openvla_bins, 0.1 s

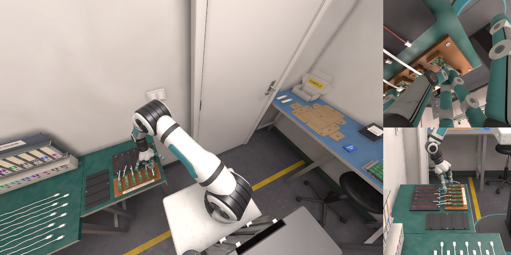R -275 270 918, 18 88 44, 36 36 -86, 0, tips 0 -6 148, 97 -32 141, 7 3 150, -5 3 150, -101 -32 139. Base. Camera 1731, 0 -63 -77

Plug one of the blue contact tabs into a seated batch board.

128 128 128 128 128 128 0 128 128 128 128 128 128 128 128 128 128 128 128 128 128 128 128 128 128
